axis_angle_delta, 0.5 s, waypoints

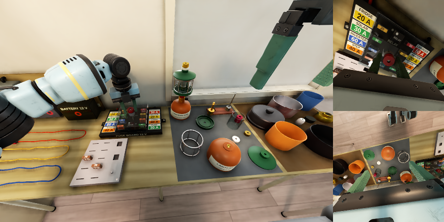R 365 -231 362, 0 0 -100, 0 100 0, 110. L 617 131 92, 0 -1 -100, 27 -96 1, 37. Base. Camera 212 -7 448, 73 -6 -68, -8 -100 0

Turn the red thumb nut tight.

right position: 0.0 0.0 0.1
left position: 0.0 -0.1 0.1; rotation: 0.00 0.01 1.00 64.1
base: 0.0 0.0 0.0
